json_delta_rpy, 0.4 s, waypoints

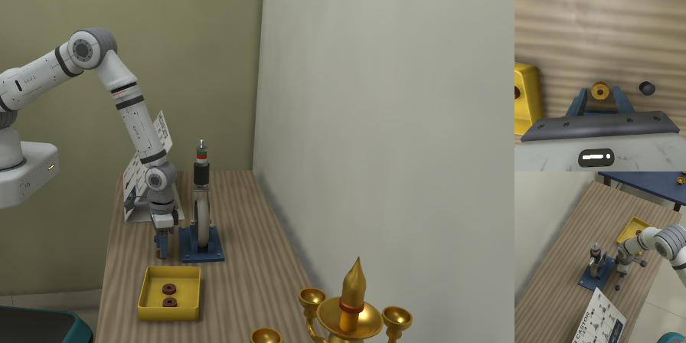R 583 -107 25, 1 0 -100, -39 92 0, 49. Camera 893 -1371 767, -4 93 -36, 100 7 6

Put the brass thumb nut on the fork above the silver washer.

{"arm": {"position": {"x": 0.0, "y": 0.0, "z": -10.0}, "rotation": {"roll": 0.0, "pitch": 0.0, "yaw": 4.5}, "grip": 0.08}}
